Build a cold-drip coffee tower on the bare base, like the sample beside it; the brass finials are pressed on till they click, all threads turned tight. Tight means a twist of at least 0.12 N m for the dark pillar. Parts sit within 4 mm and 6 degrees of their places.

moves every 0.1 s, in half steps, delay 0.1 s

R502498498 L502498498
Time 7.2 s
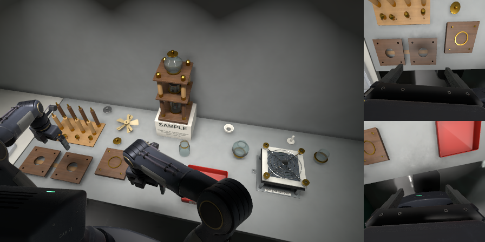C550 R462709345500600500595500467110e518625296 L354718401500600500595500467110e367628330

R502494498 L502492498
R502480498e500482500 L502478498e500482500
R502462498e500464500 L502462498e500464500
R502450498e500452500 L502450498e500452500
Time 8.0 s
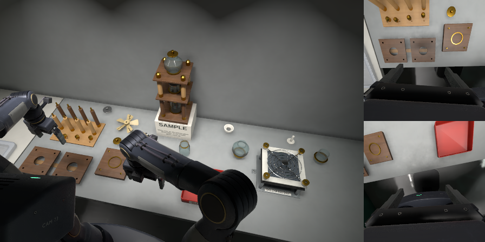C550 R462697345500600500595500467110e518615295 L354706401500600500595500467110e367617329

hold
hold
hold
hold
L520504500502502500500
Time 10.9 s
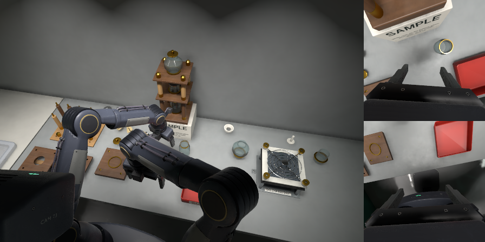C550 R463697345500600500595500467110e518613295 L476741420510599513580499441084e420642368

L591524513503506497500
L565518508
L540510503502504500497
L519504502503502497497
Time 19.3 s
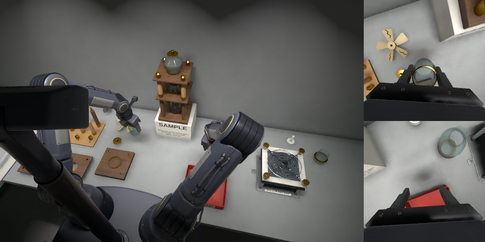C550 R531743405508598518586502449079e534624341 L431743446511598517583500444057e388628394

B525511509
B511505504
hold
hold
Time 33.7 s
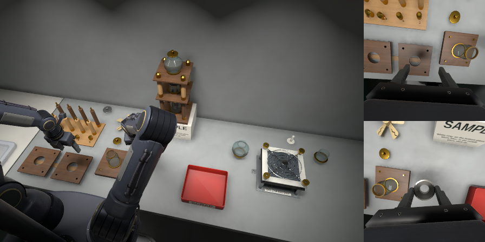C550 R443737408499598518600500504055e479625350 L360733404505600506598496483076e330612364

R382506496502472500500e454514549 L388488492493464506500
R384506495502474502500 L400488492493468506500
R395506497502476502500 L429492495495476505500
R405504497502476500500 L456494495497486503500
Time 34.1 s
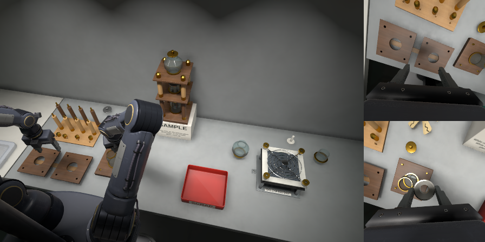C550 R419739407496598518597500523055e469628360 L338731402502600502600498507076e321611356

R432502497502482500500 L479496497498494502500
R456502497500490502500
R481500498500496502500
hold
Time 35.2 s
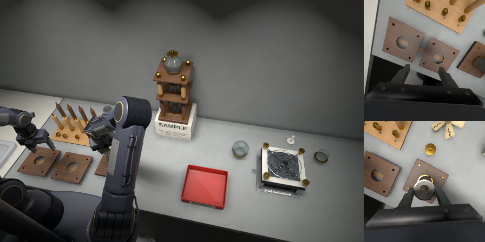C550 R406740407493598519594500534055e460630366 L334731402500600500599500511076e320611354

hold
hold
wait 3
R500510498
R500522500
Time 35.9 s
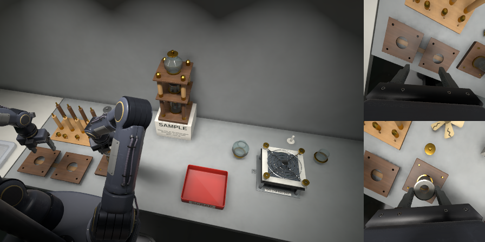C550 R406740407493598519594500534055e460630366 L334731402500600500599500511076e320611354

R502526500
R500520498
R502514498
R502510498
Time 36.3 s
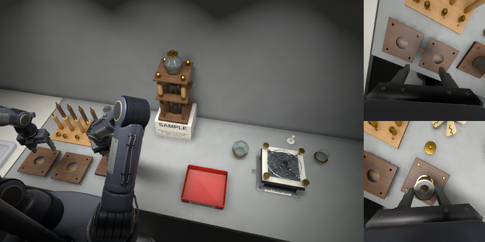C550 R406745407493598519594500534055e458631369 L334731402500600500599500511076e320611354

R502506498
hold
hold
R502498498
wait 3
R500500498500500500517
hold
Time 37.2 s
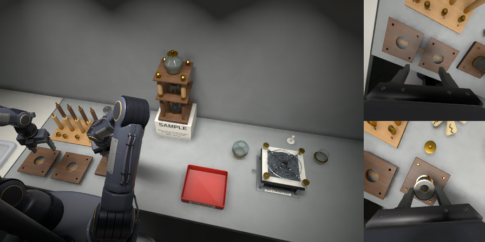C550 R406745407493598518594500534055e458632369 L334731402500600500599500511076e320611354

hold
hold
hold
hold
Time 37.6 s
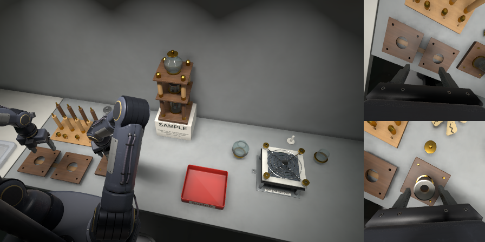C550 R406746407493598518594500534072e458632369 L334731402500600500599500511076e320611354

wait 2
R502480498 L509498514500490500497
R503460497 L522496536500478500500
R517438492500504500500 L539494565500464500500
R538432485498512500500 L550492585500456500500
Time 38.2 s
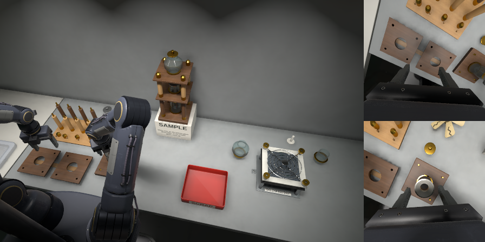C550 R406740407493598518594500533072e459630367 L337730408500600500598500522076e321612357

R568452475495522503500 L556492596500450500500
R593480465491528504500 L557492598502448500480
R606496462490532502500 L557492598502448500500
R608496462490534500500 L555492600502448500487
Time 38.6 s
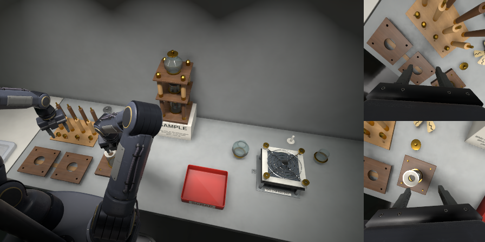C550 R421732402494599515598503518072e469624355 L348729428500600500584500555054e331616371

R608496462490536500500e547490442 L555492600502448500500
R606498462490534500500 L555492598502448500496
R608498462490534500500 L557494598502446500500
R606496462492534500500 L554494596502448500500
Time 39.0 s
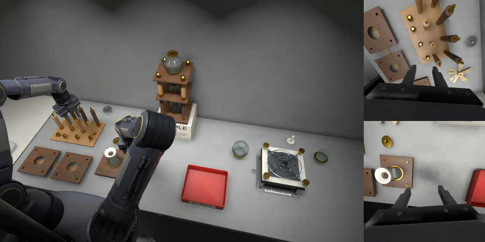C550 R444732394497600509600504493072e478621343 L359728449500600500557500582042e342623384

R604496462492534500500 L551496591502452500500
R602496461491534498500 L543496581502456500500
R598496464491532498500 L532498560502468500500
R587496468491528498500 L519498539502480500500
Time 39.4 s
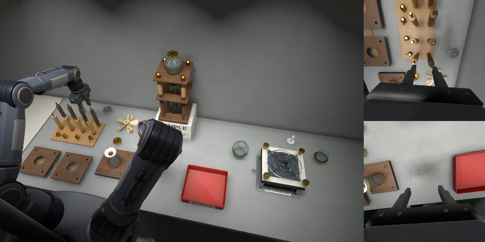C550 R466731387499600504595502469072e482618331 L369727467500600500527500596042e354635395

R565498477496522499500 L508498517
R537498483498514498500 L501498504
R517498492 L500498498500500500500
R503498497
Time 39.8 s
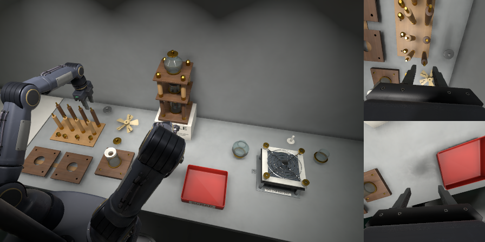C550 R478731383500600501590501456072e483618326 L371727471500600501521500598042e356640399

hold
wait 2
L498498498
R496498499 L496498499
hold
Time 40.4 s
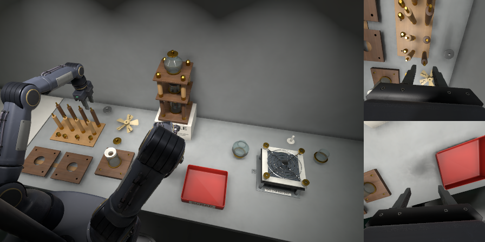C550 R478731383500600501590500456072e483618326 L371727471500600500521500598042e356640399

hold
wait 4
L498514498
L498532498
L497560497500498498500
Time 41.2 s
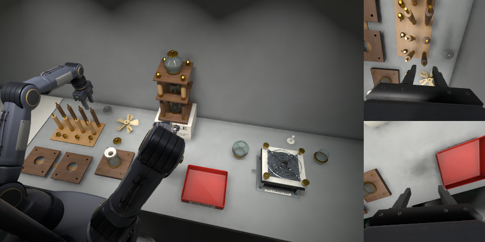C550 R477731383500600501590500456072e483618326 L371728471500600500521500598042e356641399

L498578498
L498580498
L500568498
L500546498
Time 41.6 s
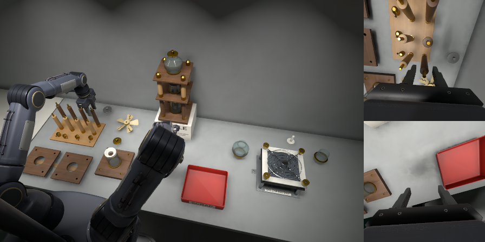C550 R477731383500600501590500456072e483618326 L370742471500600500520500598042e357647403

L500526498
L500510498
hold
hold
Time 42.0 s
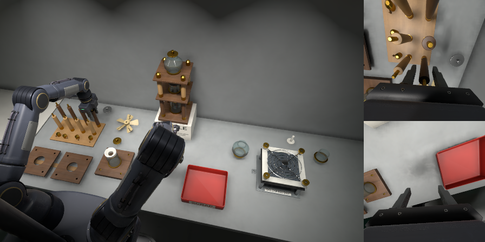C550 R477731383500600501590500456072e483618326 L370749471501600500520500598042e357650405

L500498498500500500460
L500498498500500500460
L500498498500500500460
hold
L498498498500500500466
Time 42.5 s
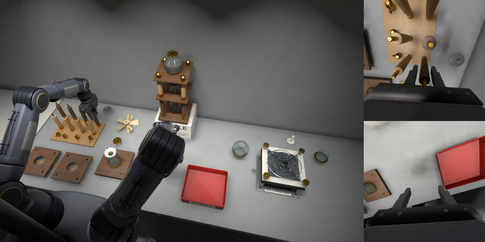C550 R477731383500600501590500456072e483618326 L371749471500600500520500598027e358650405

hold
hold
L500498498
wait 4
L500480498
L500458498
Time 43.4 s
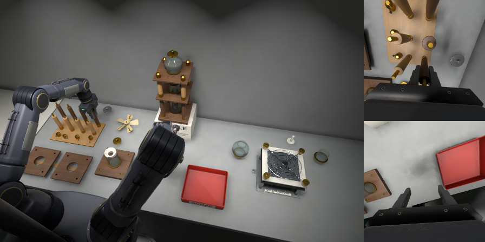C550 R477731383500600501590500456072e483618326 L370749471500600500520500598021e358650405

L500426498
L502410491500498500500
L518428461500488500500
L537460428500476500500
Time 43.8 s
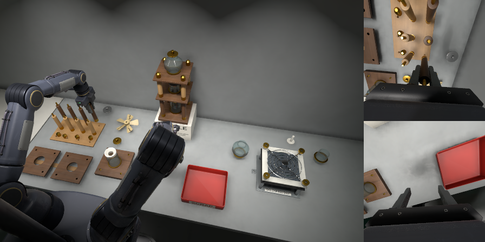C550 R477731383500600501590500456072e483618326 L371735470501600500519500598021e357644401

L549476407500468500500
L550474405500466500500
L549472407500466500500
L549470409500468500500
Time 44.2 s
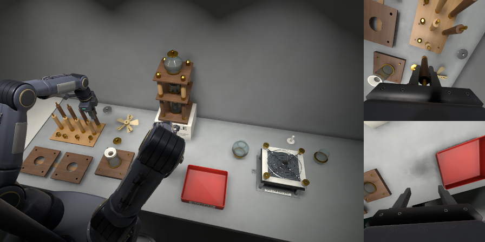C550 R478731383500600501590500456072e483618326 L381729452500600501497499600021e361630389

L552468404498468500500
L549470407498468500500
L549470407500466500500
L550472405500466500500
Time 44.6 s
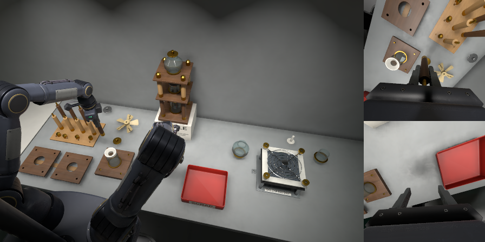C550 R478731383500600501590500456072e483618326 L392723433500600500474500596021e366621375

L550476405500466500500
L549482405498466500500
L552488402498466500500
L550494405500466500500
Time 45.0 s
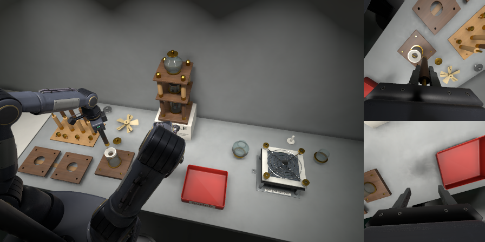C550 R478731383500600501590500456072e483618326 L403719414500600500451500587021e370615361

L550508405500468500500e545496424
L544524414500470498500e566510420
L534544433500476500500e575524434
L524558454500482500500e570534456
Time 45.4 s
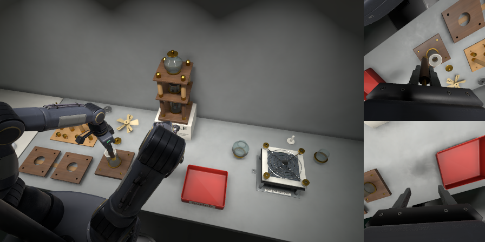C550 R478731383500600501590500456072e483618327 L414722395500600500433500574021e379614345

L514552470500490500500e556532475
L507532484500494498500e532520487
L502514491
hold
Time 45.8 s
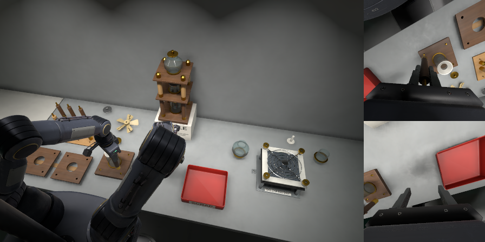C550 R478731383500600501590500456072e483618327 L417732390500600500427500569021e391619338

hold
hold
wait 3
L498514498e518512496
L496532499e532522497
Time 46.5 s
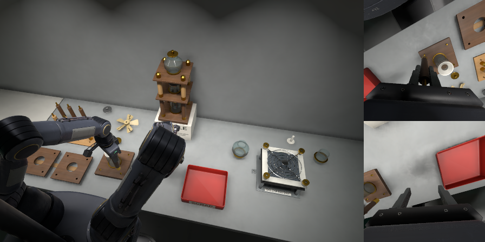C550 R478731383500600501590500456072e483618326 L417732390501600500428500569021e391620338

L495548497
L498552498
L498542498
L498528498
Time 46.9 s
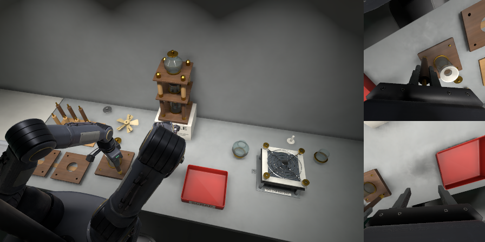C550 R478731383500600501590500456072e484618327 L417742390500600500428500569021e397625340

L498516498
L498510498
L498504498
hold
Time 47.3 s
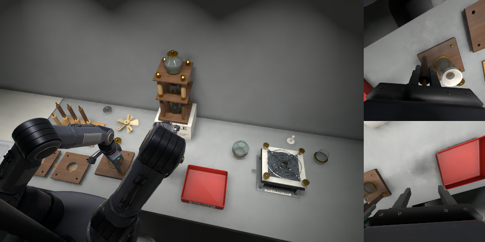C550 R478731383500600501590500456072e483618327 L417745390500600500428500569021e399627342

hold
L498502498500546500500
L498502498500592500500
L498502498500612500500
L498502498500618500500
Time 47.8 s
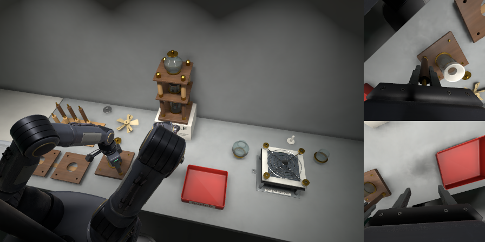C550 R478731383500600501590500456072e484618327 L417745390500600500451500587021e397625345

L498502498500618500500
L498502498500618500500
L496502499500618500500
L498502498500616500500
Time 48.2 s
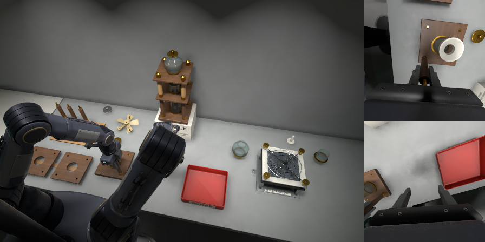C550 R478731383500600501590501456072e484618327 L417745390500600500531500595021e390622354

L498502498500614500500
L498502498500614500500
L498502498502616500500
L498502498502618500500
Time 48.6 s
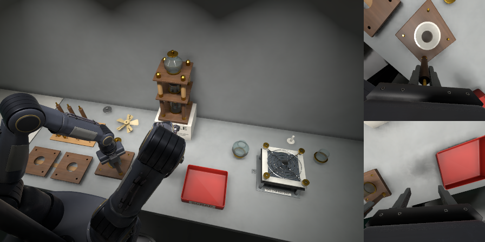C550 R478731383500600501590501456072e484618327 L417745390500600500590500544021e383621362

L498502498500616500500
L498502498500618500500
L498502498500616500500
L498502498500616500500
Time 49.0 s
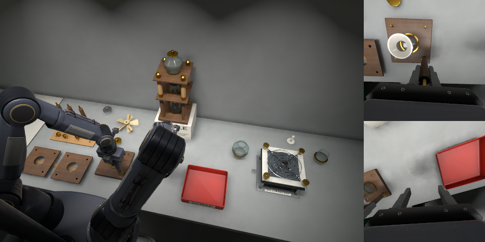C550 R478731383500600501590500456072e483618327 L417745390500600500593500463021e377622370

L498502498500614500500
L498502498500616500500
L498502498500618500500
L498502498500616500500
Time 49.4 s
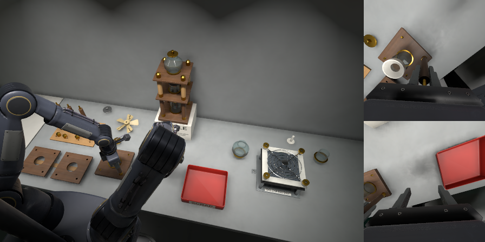C550 R478731383500600501590500456072e483618327 L417745390500600500537500407021e371624377

L498502498500618500500
L498502498500616500500
L498502498500616500500
L498502498500616500500
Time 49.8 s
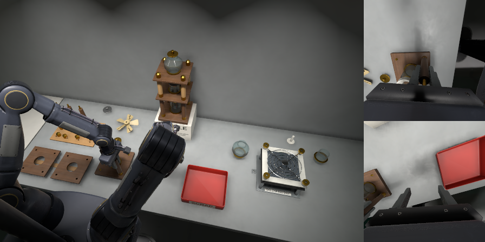C550 R478731383500600501590500456072e483618326 L417745390500600500457500410021e365628385

L498502498500618500500
L498502498500616500500
L498502498500618500500
L498502498500614500500
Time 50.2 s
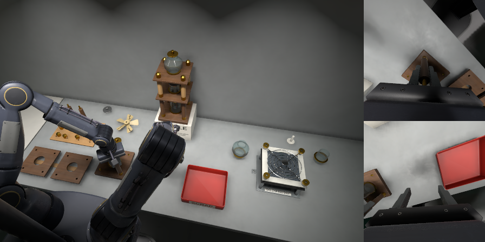C550 R478731383500600501590500456072e483618326 L417745390500600500405500470021e360632391

L498502498500616500500
L498502498500616500500
L498504498500616500500
L498504498500608500510
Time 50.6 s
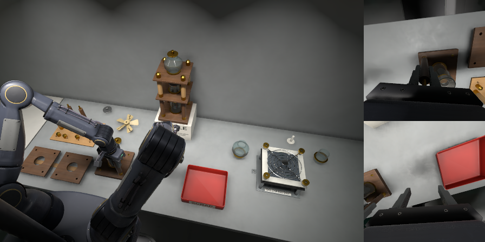C550 R478731383500600501590500456072e483618326 L417745390500600500413500549021e356638397

L498504498500570500509
hold
hold
L498500498500494500500
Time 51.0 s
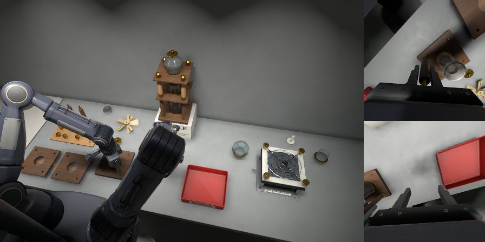C550 R478731383500600501590500456072e483618326 L417746390500600500448500586031e354641400

L498498498500456500500
L498498498502414500500e509484486
L498498498502390500500
L498498498500386498500
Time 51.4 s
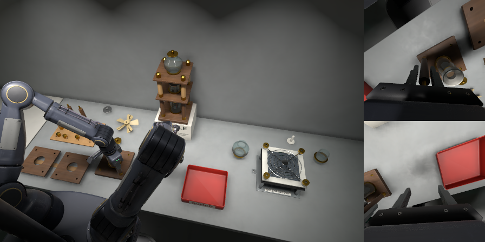C550 R478731383500600501590500456072e483618326 L417746390500600500425500566030e355640398

L500498498500382498500
L498498498500384500500
L498498498500386500500
L498498498500384500500
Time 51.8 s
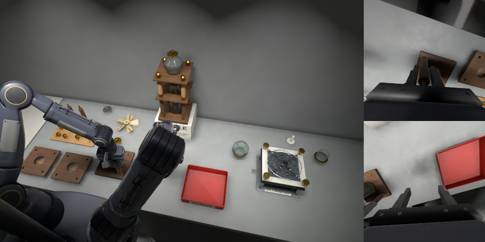C550 R478731383500600501590500456072e483618326 L417746390500600500400500491030e359634393

L498500498500384500500
L500500500500386500500
L500498498500384500500
L498498498500384500500
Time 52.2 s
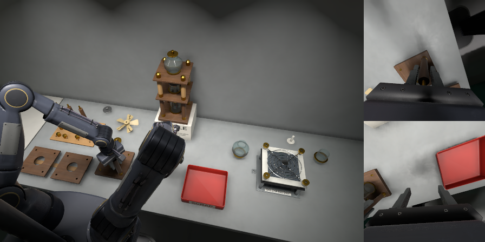C550 R478731383500600501590500456072e483618326 L417746390500600500438500421030e364629387

L498498498500384500500
L498500498500384498500
L500498498500386498500
L498498498500384500500
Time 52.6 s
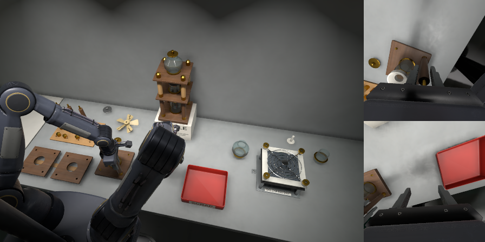C550 R478731383500600501590500456072e483618326 L417746390500600500516500401030e369626380

L498498498500388500500
L498500498500384500500
L498500498500386500500
L498500498500386500500
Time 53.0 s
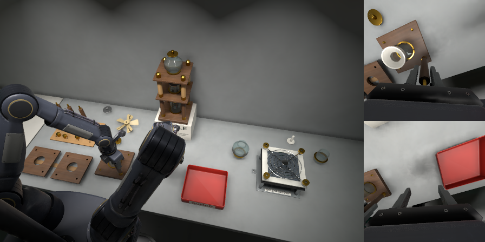C550 R478731383500600501590500456072e483618326 L417746390500600500583500445030e375623372

L498498498500386500500
L498498498500388498500
L498498498500388498500
L498500498500386500500
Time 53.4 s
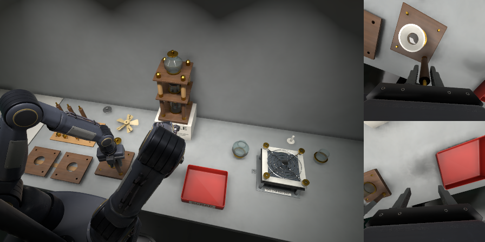C550 R478731383500600501590500456072e483618326 L417746390500600500597500523030e381622365

L498500498500388500500
L498498498500388500500
L498498498500388500500
L498498498500384500500
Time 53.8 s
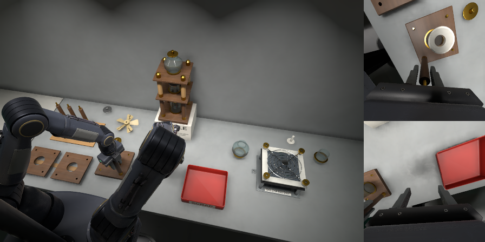C550 R478731383500600501590500456072e483618326 L417746390500600500551500586030e388622356

L498500498500384500500
L498500498500386500500
L498500498500386500500
L498498500502394500500e527516465
